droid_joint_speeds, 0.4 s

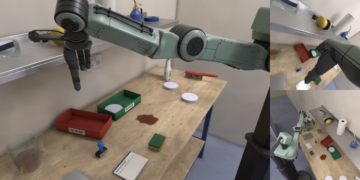R joints -103 97 17 -46 -114 81, 65 736 472, 9 1 -100, 100 4 9, 115, tips 19 -13 148, 27 125 149, 5 126 150, -16 126 145. Torso joints 684. Camera -588 652 742, 87 -15 -46, -17 -98 0

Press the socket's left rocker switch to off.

[-0.07, -0.29, -0.07, -0.29, 0.34, 0.09, 0.00, 0.000, 0.000, 0.000, 0.000, 0.000, 0.000, 0.000, 0.000, 0.000, 0.000, 0.000, 0.000, -0.001]
